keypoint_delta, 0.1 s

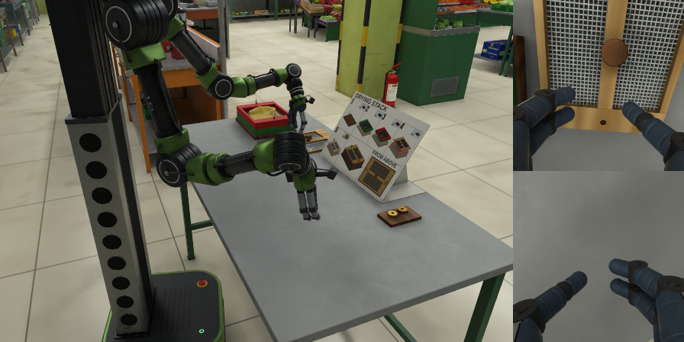R 144 597 910, 26 97 3, -23 9 -97, 22, tips 0 -20 146, 12 19 146, -12 19 147. L 174 666 1684, 0 100 0, 42 0 -91, 48, tips 0 33 145, 12 -32 146, -12 -32 146. Base. Camera 746, -1 46 89, 100 1 0

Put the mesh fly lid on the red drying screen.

R499499504502499503500499494t500500500i500500500m500501499 L499501503502500496499500505t500500500i500500500m500500500
